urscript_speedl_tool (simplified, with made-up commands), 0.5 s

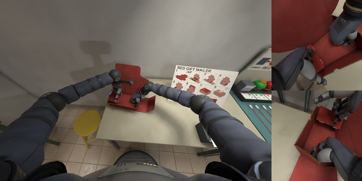R 0 664 396, 3 96 -27, -93 13 35, 0, tips 34 56 108, 20 42 63, 5 41 64, -10 37 58, -22 38 54. L -138 573 410, -22 87 -45, -12 -48 -87, 72, tips 15 12 123, 15 -105 124, 6 -43 74, -10 -40 66, -22 -39 60. Base. Head 0 50. Camera 1443, 0 77 64, 100 0 0

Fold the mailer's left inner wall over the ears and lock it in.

right: speedl(in_tool([0.000, -0.002, 0.001, 0.00, 0.00, 0.00]), a=5)
right: rq_move(255)
right: set_thumb([0.001, 0.012, -0.006])
right: set_index([0.000, 0.000, 0.000])
right: set_middle([0.000, 0.000, 0.000])
right: set_ring([0.000, 0.000, 0.000])
right: set_little([0.000, 0.000, 0.000])
left: speedl(in_tool([0.000, 0.000, 0.000, 0.00, 0.00, 0.00]), a=5)
left: rq_move(64)
left: set_thumb([0.000, 0.000, 0.000])
left: set_index([0.000, 0.000, 0.000])
left: set_middle([0.000, 0.000, 0.000])
left: set_ring([0.000, 0.000, 0.000])
left: set_little([0.000, 0.000, 0.000])
set_base([0.000, 0.000, 0.000])
set_head([0.00, 0.00])
